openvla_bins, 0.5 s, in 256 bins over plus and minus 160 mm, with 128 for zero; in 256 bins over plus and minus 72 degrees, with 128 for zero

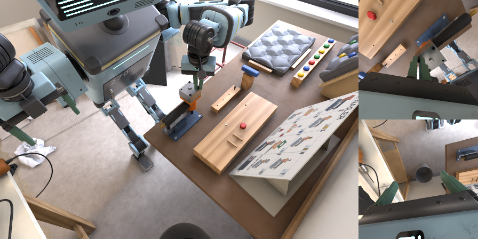R -308 11 520, 8 57 81, 70 -62 36, 110. L 72 -125 790, 8 57 82, -98 -9 15, 7. Base. Camera 768, -8 -57 -82

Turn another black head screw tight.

128 128 128 128 128 128 255 128 128 128 128 126 125 50 128 128 128
